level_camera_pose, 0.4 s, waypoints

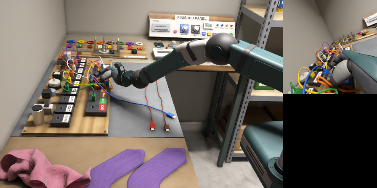R -178 544 1076, -93 37 -4, -5 -1 100, 6, tips 15 31 124, 16 60 126, 7 45 64. Base. Camera 608, 3 49 87, 100 -6 0
R456636519407537496495499600006t500500500i500500500m500500500 B500500500

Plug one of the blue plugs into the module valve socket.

R454636519407537496495498600000t502506498i501493498
